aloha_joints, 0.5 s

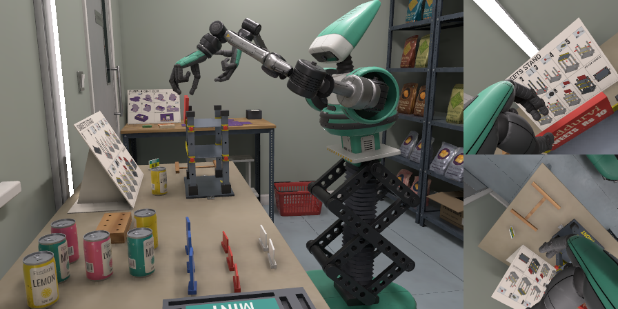R joints 129 48 -80 103 89 -91 -127, 551 -166 1247, 96 8 -27, -28 3 -96, 96, tips 15 -9 124, 24 103 125, 6 102 125, -10 40 66, -21 39 60. L joints 110 28 -70 67 65 -84 35, 675 146 1165, 7 -1 -100, -100 2 -8, 26, tips 15 -26 124, 24 -67 125, 6 -67 126, -10 -40 66, -22 -39 60. Torso joints 221. Base. Camera 701 1538 1229, -13 -97 -20, -99 13 -2
[1.920, 0.488, -1.217, 1.171, 1.132, -1.460, 0.606, 0.27, 0.015, -0.026, 0.124, 0.024, -0.067, 0.125, 0.006, -0.067, 0.126, -0.010, -0.040, 0.066, -0.022, -0.039, 0.060, 2.246, 0.841, -1.403, 1.802, 1.557, -1.597, -2.215, 1.00, 0.015, -0.009, 0.124, 0.024, 0.103, 0.125, 0.006, 0.102, 0.125, -0.010, 0.040, 0.066, -0.021, 0.039, 0.060, 0.221, 0.000, 0.000, 0.000]

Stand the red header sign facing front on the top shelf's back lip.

[1.934, 0.495, -1.206, 1.189, 1.138, -1.486, 0.611, 0.27, 0.015, -0.026, 0.124, 0.023, -0.067, 0.125, 0.006, -0.067, 0.126, -0.010, -0.041, 0.065, -0.022, -0.039, 0.060, 2.247, 0.841, -1.402, 1.803, 1.557, -1.597, -2.215, 1.00, 0.015, -0.009, 0.124, 0.024, 0.103, 0.125, 0.006, 0.102, 0.125, -0.010, 0.040, 0.066, -0.021, 0.039, 0.060, 0.221, 0.000, 0.000, 0.000]
